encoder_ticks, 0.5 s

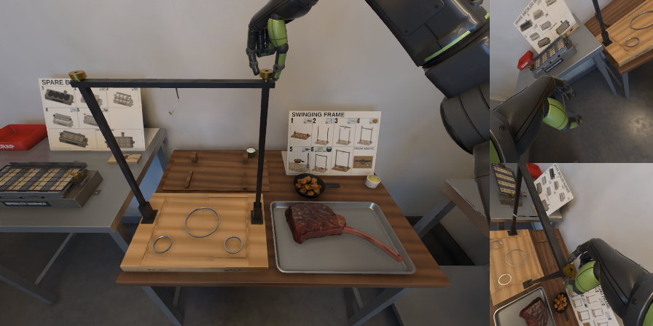R joints 109 18 -65 67 87 -89 12, 554 -41 1303, 1 -1 -100, 77 64 0, 20, tips 12 22 124, 19 69 125, 6 45 65, -10 42 58, -22 41 53. L joints 90 138 -89 113 104 -57 -23, 180 580 1024, -2 -2 -100, -100 -9 2, 42, tips 15 -18 124, 24 -75 125, 7 -76 125, -10 -40 66, -22 -39 60. Torso joints 458. Base. Head 0 41. Camera 106 2 1436, 76 0 -65, 0 -100 0
3293,2256,1312,2808,3036,1031,2182,20,12,22,124,19,69,125,6,45,65,-10,42,58,-22,41,53,3072,3616,1037,3339,3235,1396,1787,42,15,-18,124,24,-75,125,7,-76,125,-10,-40,66,-22,-39,60,458,0,0,2048,2047,2509

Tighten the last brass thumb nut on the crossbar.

3293,2256,1312,2808,3035,1031,2183,0,3,38,124,28,53,123,6,44,67,-10,42,60,-21,41,55,3071,3617,1037,3340,3235,1396,1788,42,15,-18,124,24,-75,125,6,-76,125,-10,-40,66,-21,-39,59,458,0,0,2048,2047,2509
